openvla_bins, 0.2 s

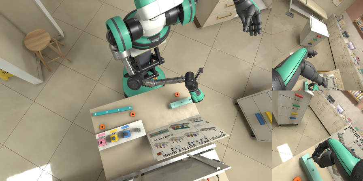R 390 43 992, 1 28 96, 75 64 -19, 2, tips 16 38 123, 24 55 125, 6 55 125, -10 40 60, -21 40 55. L 522 -271 663, 4 100 7, -88 7 -47, 96, tips 15 12 123, 21 -106 124, 4 -106 125, -13 -107 122, -28 -104 102. Base. Camera 1110, 0 -27 -96

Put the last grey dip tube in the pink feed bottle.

128 128 127 128 128 128 0 128 128 128 128 128 128 128 128 128 128 129 127 128 129 127 128 128 128 128 128 128 255 128 128 128 128 128 128 128 128 128 128 128 128 128 128 128 128 128 128
